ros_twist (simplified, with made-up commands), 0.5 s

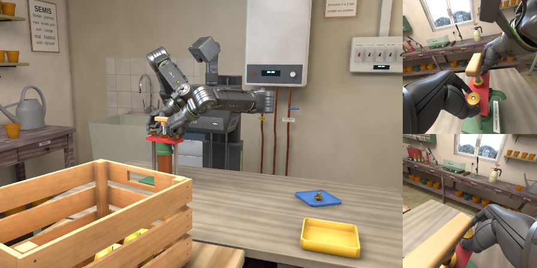R 558 -17 1040, 49 6 -87, 16 -99 2, 14, tips 12 20 105, 13 58 106, 5 37 62, -9 33 56, -18 33 50. L 573 90 1041, -42 -26 -87, -50 87 -2, 15, tips 12 -20 105, 12 -57 106, 6 -37 62, -8 -34 56, -18 -32 50. Base. Camera 1690 732 1302, -88 -42 -20, -43 90 1

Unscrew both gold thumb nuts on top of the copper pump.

right_twist: {linear: {x: 0.001, y: -0.001, z: 0.001}, angular: {x: 0.01, y: -0.01, z: 0.85}}
right_gripper: {position: 0.000}
right_thumb: {thumb_x: 0.002, thumb_y: 0.028, thumb_z: -0.007}
right_index: {index_x: 0.002, index_y: -0.021, index_z: -0.007}
right_middle: {middle_x: 0.000, middle_y: 0.000, middle_z: -0.009}
right_ring: {ring_x: 0.000, ring_y: 0.000, ring_z: -0.006}
right_little: {little_x: 0.002, little_y: -0.001, little_z: -0.004}
left_twist: {linear: {x: 0.000, y: 0.001, z: 0.000}, angular: {x: 0.00, y: 0.01, z: 0.85}}
left_gripper: {position: 0.000}
left_thumb: {thumb_x: 0.001, thumb_y: -0.029, thumb_z: -0.006}
left_index: {index_x: 0.004, index_y: 0.017, index_z: -0.006}
left_middle: {middle_x: 0.000, middle_y: 0.000, middle_z: -0.007}
left_ring: {ring_x: 0.000, ring_y: 0.000, ring_z: -0.006}
left_little: {little_x: 0.001, little_y: 0.000, little_z: -0.003}
cmd_vel: {linear: {x: 0.000, y: 0.000}, angular: {z: 0.000}}
